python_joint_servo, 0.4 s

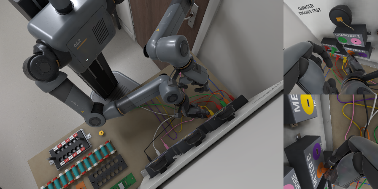R joints 38 13 -43 93 11 -74 -151, 680 32 150, 90 40 -17, -11 -18 -98, 1, tips 16 37 123, 24 54 126, 6 54 125, -14 43 56. L joints 85 51 -66 114 66 -99 109, 570 42 294, -3 -15 -99, -86 -49 10, 13, tips 17 -26 107, 26 -67 109, 6 -44 74, -13 -40 67. Torso joints 661. Base. Camera 587 -229 911, -25 23 -94, 82 56 -8
right.servo_j([0.669, 0.229, -0.752, 1.623, 0.184, -1.288, -2.631])
right.gripper.move(0.001)
right.move_thumb(0.016, 0.037, 0.123)
right.move_index(0.024, 0.054, 0.126)
right.move_middle(0.006, 0.054, 0.125)
right.move_ring(-0.014, 0.043, 0.056)
left.servo_j([1.484, 0.891, -1.154, 1.994, 1.155, -1.731, 1.911])
left.gripper.move(0.013)
left.move_thumb(0.017, -0.026, 0.107)
left.move_index(0.026, -0.067, 0.109)
left.move_middle(0.006, -0.044, 0.074)
left.move_ring(-0.013, -0.040, 0.067)
torso.move(0.661)
base.move(0.000, 0.000, 0.000)

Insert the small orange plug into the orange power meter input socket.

right.servo_j([0.658, 0.236, -0.719, 1.592, 0.192, -1.179, -2.621])
right.gripper.move(0.000)
right.move_thumb(0.025, 0.084, 0.093)
right.move_index(0.022, 0.024, 0.110)
right.move_middle(0.006, 0.029, 0.109)
right.move_ring(-0.013, 0.043, 0.056)
left.servo_j([1.483, 0.883, -1.158, 1.979, 1.153, -1.726, 1.905])
left.move_ring(-0.013, -0.041, 0.067)
